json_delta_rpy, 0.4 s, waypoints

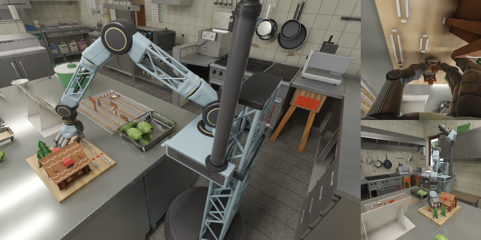R 732 399 51, 21 6 -98, 0 100 6, 34, tips 0 3 169, 30 82 178, 0 60 178, -30 83 178. Base. Camera -221 695 794, 47 -68 -57, -81 -59 3

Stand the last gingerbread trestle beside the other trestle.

{"arm": {"position": {"x": -0.2, "y": -0.1, "z": 0.3}, "rotation": {"roll": -0.1, "pitch": 0.0, "yaw": 0.0}, "grip": 0.34, "thumb": {"thumb_x": 0.0, "thumb_y": -6.0, "thumb_z": 0.0}, "index": {"index_x": 0.0, "index_y": -0.9, "index_z": -0.3}, "middle": {"middle_x": 0.0, "middle_y": 11.8, "middle_z": -0.9}, "ring": {"ring_x": 0.0, "ring_y": -0.1, "ring_z": 0.1}}}
